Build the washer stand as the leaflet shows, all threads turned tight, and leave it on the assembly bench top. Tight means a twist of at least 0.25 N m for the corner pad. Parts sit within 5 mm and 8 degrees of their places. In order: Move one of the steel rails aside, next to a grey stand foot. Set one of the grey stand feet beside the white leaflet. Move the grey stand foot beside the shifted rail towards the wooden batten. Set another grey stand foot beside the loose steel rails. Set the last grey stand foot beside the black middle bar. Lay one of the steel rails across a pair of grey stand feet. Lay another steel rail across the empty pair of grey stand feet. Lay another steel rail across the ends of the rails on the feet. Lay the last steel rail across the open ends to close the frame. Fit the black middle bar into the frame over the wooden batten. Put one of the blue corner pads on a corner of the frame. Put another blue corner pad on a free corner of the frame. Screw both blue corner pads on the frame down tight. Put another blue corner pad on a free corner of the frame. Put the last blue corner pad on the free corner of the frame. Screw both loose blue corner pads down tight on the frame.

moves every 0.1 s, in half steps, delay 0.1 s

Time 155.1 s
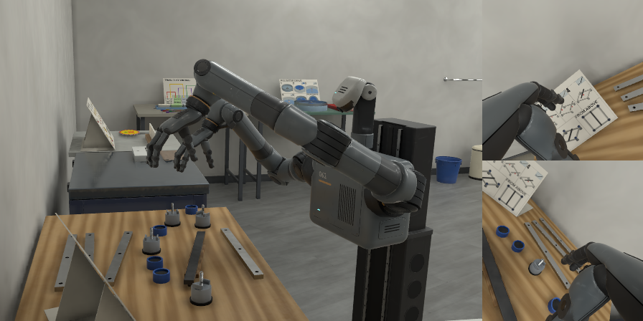C513 R465608710500600500412500452096t517487622i529606624m506607625r482607621e544621752 L459575592499600500587500549096t517513622i529394623m506393625r482393621e552557558

hold
R500496500 L500496500
R500486500e500488500 L500488500e500488500
R500474500e500474500 L502474500e500474498
R500462500e500462500 L502462500e500462498
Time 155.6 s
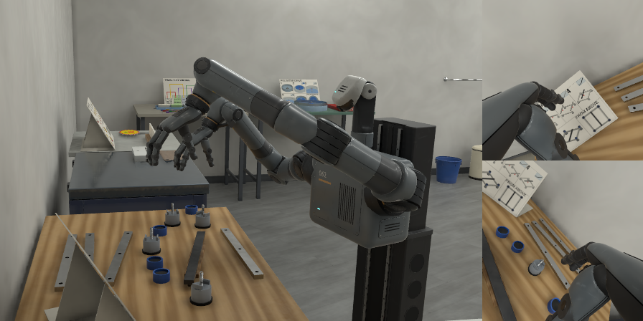C513 R465606710500600500412500452096t517487622i529606624m506607625r482607621e544620752 L459573592499600500587500549096t517513622i529394623m506393625r482393621e552556558

R502452499e498456500 L502452499e500456502
R502446499e496452501 L500446500e501452504
R500450500e496452501 L500450500e501454504
R500458500e500458500 L500460500e500460500
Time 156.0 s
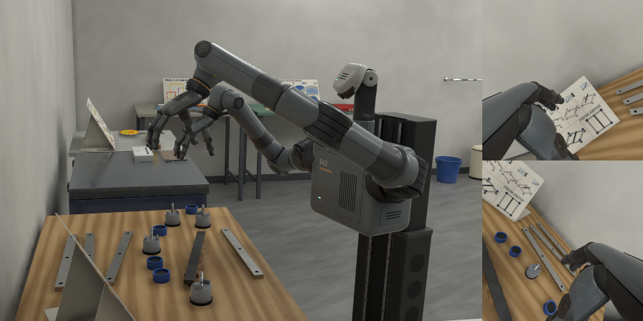C513 R465596710499600500412500452096t517487622i529606624m506607625r482607621e543611752 L459563592499600500587500549096t517513622i529394623m506393625r482393621e552547558

R500462500e502460500 L500460500e500460498
R500460500e502460500 L500458500e500458500
R500458500e500458500 L500456500e500458500
R502458500e500460500 L500460500e500458500
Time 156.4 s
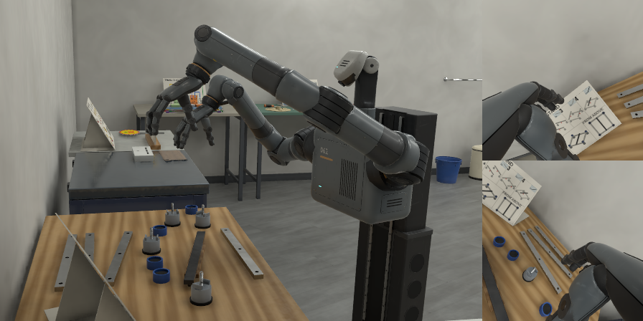C513 R465587710500600500412500452096t517487622i529606624m506607625r482607621e543602752 L459554592499600500587500549096t517513622i529394623m506393625r482393621e552537559

R500460500e500460500 L500460500e500458498
R500458500e500458500 L500456498e500458498
R500458498e500458500 L500458498e500458498
R502456499e500458500 L502458500e500458500
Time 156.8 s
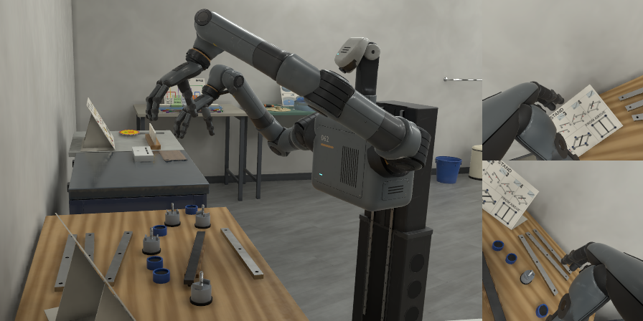C513 R465578710500600500412500452096t517487622i529606624m506607625r482607621e543593752 L459545592499600500587500549096t517513622i529394623m506393625r482393621e552528558

R500458500e500458500 L502458500e500458500
R500462500e502460500 L500462500e500460498
R500470500e506464500 L500470500e500462494
R500482500e506476500 L500482500e499474496
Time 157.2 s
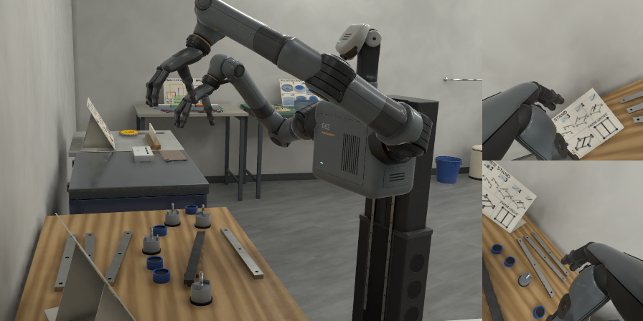C513 R465569710500600500412500452096t517487622i529606624m506607625r482607621e543584752 L459536592499600500587500549096t517513622i529394623m506393625r482393621e552519558

hold
R500498500
hold
hold
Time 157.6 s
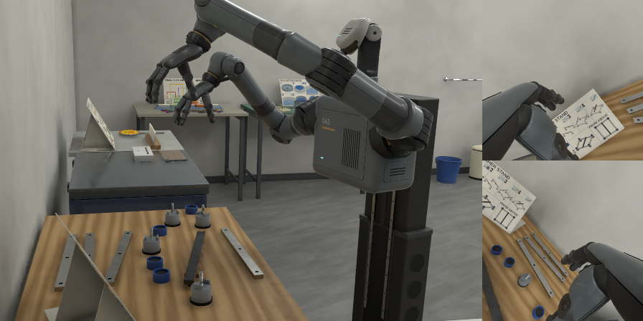C513 R465568710500600500412500452096t517487622i529606623m506607625r482607621e544581752 L459535592499600500587500549096t517513622i529394623m506393625r482393621e552516558

hold
B500500499
B502500493
B506500484
B509500473
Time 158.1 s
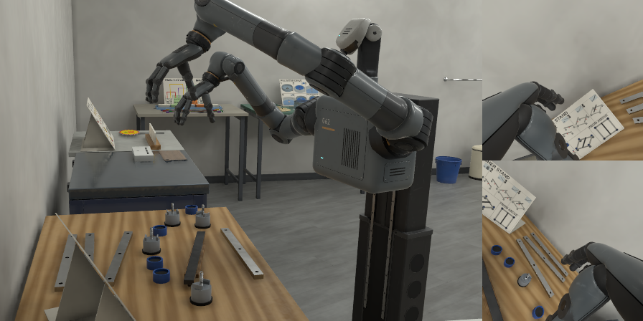C513 R465567711499600500412500453096t517487622i529606623m506607625r482607621e545581752 L459535593499600500588501548096t517513622i529394623m506393625r482393621e549516558

R498502501 L495500503 B512500464
B515499456
R501500504 B518499448
B521499442
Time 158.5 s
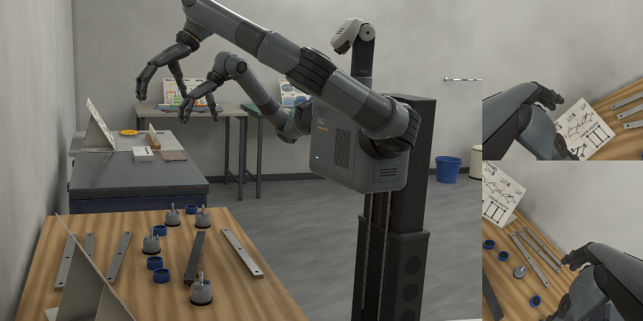C513 R468568722500600500408500461096t517487622i529606623m506607625r482607621e551581755 L450535605499600500592500540096t517513622i529394623m506393625r482393621e538516561

B523499436
B525498430
L498502501 B526498424
L501500504 B528498421
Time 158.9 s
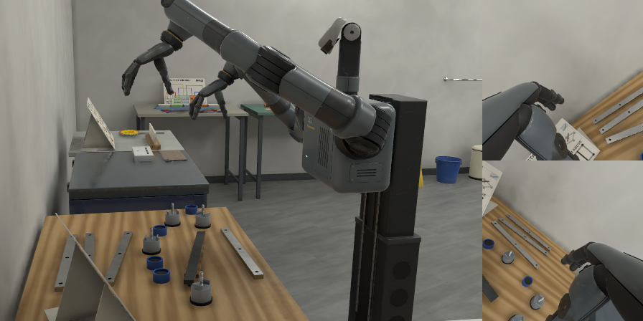C513 R476568742500600500402500479096t517487622i529606623m506607625r482607621e564581759 L436535630499600500598500522096t517513622i529394623m506393625r482393621e515516571

B528498420
R501500502 B529498418
B529497417
B529497418
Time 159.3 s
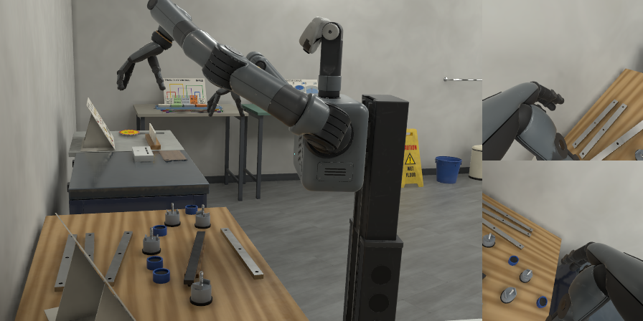C513 R492568765500600500400500503096t517487622i529606623m506607625r482607621e581581760 L427535666500600500600500498096t517513622i529394623m506393625r482393621e489516589

B528498420
B527498425
B526498427
B525498430
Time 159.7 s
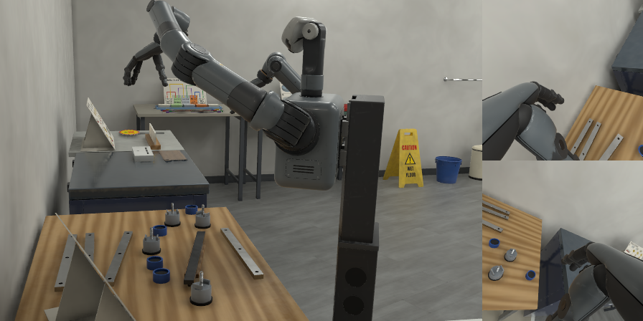C513 R515568785500600500404500530096t517487622i529606623m506607625r482607621e602581755 L426535707500600500596500472096t517513622i529394623m506393625r482393621e464516619

B522498439
B520498445
R500498498 B517499453
R499498496 L501498496 B514499461
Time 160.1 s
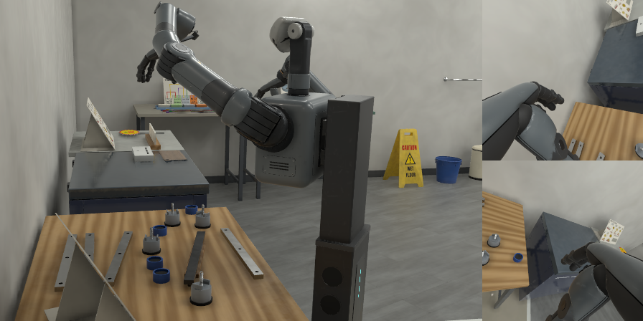C513 R532568794500600500411500545096t517487622i529606623m506607625r482607621e611581751 L431535732500600500590500456096t517513622i529394623m506393625r482393621e456516636

L499498496 B511499469
B508499476
L499500496 B505499486
R498500500 B500499495
